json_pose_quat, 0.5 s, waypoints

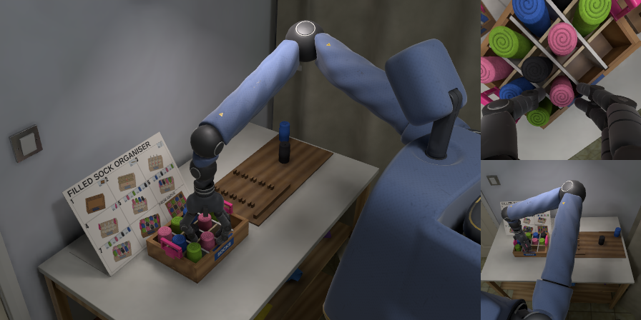R 621 172 876, 1 0 -100, -59 -81 0, 54, tips 0 -39 177, 15 38 178, -15 38 178. Base. Camera -331 873 1960, 62 -55 -56, -66 -75 0
{"arm": {"position": [0.621, 0.172, 0.876], "rotation": [0.001, 0.951, -0.309, 0.004], "gripper": 0.054, "thumb": [0.000, -0.039, 0.177], "index": [0.015, 0.038, 0.178], "middle": [-0.015, 0.038, 0.178]}, "base": [0.000, 0.000, 0.000]}

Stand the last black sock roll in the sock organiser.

{"arm": {"position": [0.623, 0.165, 0.905], "thumb": [0.000, -0.040, 0.176]}}
